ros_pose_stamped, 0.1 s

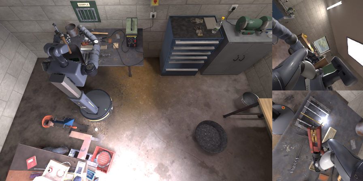R 586 -13 998, -2 -64 -77, 2 77 -64, 23, tips 15 27 125, 21 65 126, 4 64 125, -12 59 121, -27 60 109. L 293 58 1324, -93 -29 24, -30 95 0, 21, tips 15 -28 124, 21 -65 125, 4 -65 125, -14 -64 122, -28 -61 108. Base. Camera -596 -772 2280, 41 6 -91, 12 -99 -1
right_pose: {position: {x: 0.5864, y: -0.0132, z: 0.9975}, orientation: {x: -0.014, y: -0.940, z: 0.341, w: 0.005}}
right_gripper: {position: 0.0232}
right_thumb: {thumb_x: 0.0149, thumb_y: 0.0266, thumb_z: 0.1245}
right_index: {index_x: 0.0208, index_y: 0.0653, index_z: 0.1258}
right_middle: {middle_x: 0.0040, middle_y: 0.0645, middle_z: 0.1251}
right_ring: {ring_x: -0.0125, ring_y: 0.0587, ring_z: 0.1213}
right_little: {little_x: -0.0272, little_y: 0.0605, little_z: 0.1086}
left_pose: {position: {x: 0.2928, y: 0.0579, z: 1.3236}, orientation: {x: 0.094, y: -0.608, z: 0.119, w: 0.780}}
left_gripper: {position: 0.0214}
left_thumb: {thumb_x: 0.0151, thumb_y: -0.0284, thumb_z: 0.1241}
left_index: {index_x: 0.0205, index_y: -0.0649, index_z: 0.1253}
left_middle: {middle_x: 0.0040, middle_y: -0.0648, middle_z: 0.1251}
left_ring: {ring_x: -0.0136, ring_y: -0.0645, ring_z: 0.1218}
left_little: {little_x: -0.0277, little_y: -0.0607, little_z: 0.1084}
base: {forward: 0.0000, left: 0.0000, turn_left: 0.000}

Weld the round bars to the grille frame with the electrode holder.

right_pose: {position: {x: 0.5859, y: -0.0122, z: 0.9979}, orientation: {x: -0.013, y: -0.940, z: 0.340, w: 0.004}}
right_gripper: {position: 0.0079}
right_thumb: {thumb_x: 0.0148, thumb_y: 0.0505, thumb_z: 0.1166}
right_index: {index_x: 0.0203, index_y: 0.0504, index_z: 0.1209}
right_middle: {middle_x: 0.0043, middle_y: 0.0555, middle_z: 0.1211}
right_ring: {ring_x: -0.0125, ring_y: 0.0571, ring_z: 0.1207}
right_little: {little_x: -0.0269, little_y: 0.0592, little_z: 0.1083}
left_pose: {position: {x: 0.2919, y: 0.0578, z: 1.3246}, orientation: {x: 0.094, y: -0.606, z: 0.119, w: 0.781}}
left_gripper: {position: 0.0064}
left_thumb: {thumb_x: 0.0200, thumb_y: -0.0653, thumb_z: 0.1072}
left_index: {index_x: 0.0198, index_y: -0.0436, index_z: 0.1171}
left_middle: {middle_x: 0.0044, middle_y: -0.0554, middle_z: 0.1219}
left_ring: {ring_x: -0.0131, ring_y: -0.0599, ring_z: 0.1207}
left_little: {little_x: -0.0275, little_y: -0.0603, little_z: 0.1091}
